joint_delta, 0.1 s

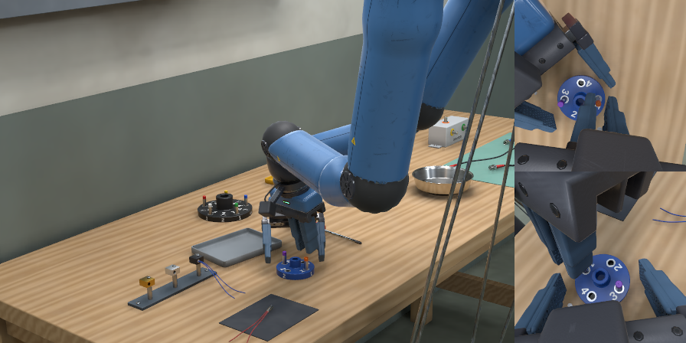R joints -1 20 49 41 -99 -126, 430 -67 35, -42 64 -64, 84 55 -1, 94. L joints -33 7 87 14 -89 -71, 398 -60 66, -7 -25 -97, -97 25 0, 14. Torso joints 788. Base. Camera -376 1274 685, 53 -80 -29, -84 -54 -3

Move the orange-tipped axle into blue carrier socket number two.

R493507464500526485466 L498503482500514499500 B500500500
